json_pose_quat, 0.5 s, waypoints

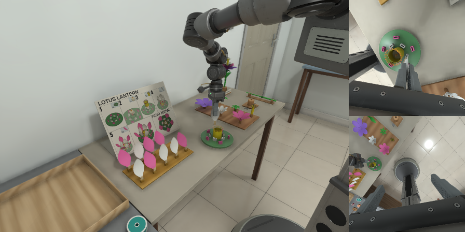R 342 -159 613, 0 0 -100, -20 -98 0, 110. L 471 204 125, -19 4 -98, 95 -23 -20, 5. Base. Camera -318 726 623, 82 -31 -49, -35 -94 0
{"right": {"position": [0.342, -0.159, 0.613], "rotation": [0.000, -0.995, 0.100, 0.001], "gripper": 0.110}, "left": {"position": [0.471, 0.204, 0.125], "rotation": [0.076, -0.781, -0.617, 0.062], "gripper": 0.005}, "base": [0.000, 0.000, 0.000]}

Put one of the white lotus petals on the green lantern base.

{"right": {"position": [0.341, -0.157, 0.613]}, "left": {"position": [0.467, 0.197, 0.097], "rotation": [0.078, -0.789, -0.606, 0.060], "gripper": 0.000}}
